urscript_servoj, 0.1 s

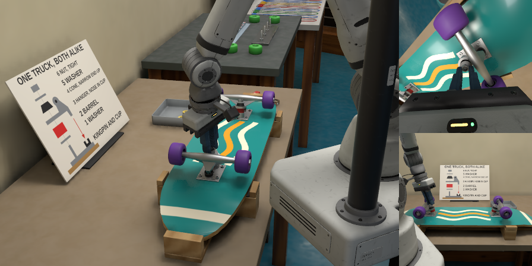R joints -58 20 133 -29 32 -117, 302 279 958, 20 -16 -97, -32 92 -22, 13. Torso joints 553. Base. Camera -651 718 1489, 83 -36 -43, -41 -91 -3
servoj([-1.0126, 0.3450, 2.3277, -0.5084, 0.5609, -2.0354])
rq_move(224)
set_torso([0.553])
set_base([0.000, 0.000, 0.0000])

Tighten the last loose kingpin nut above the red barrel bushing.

servoj([-1.0089, 0.3441, 2.3324, -0.5039, 0.5540, -1.9743])
rq_move(232)
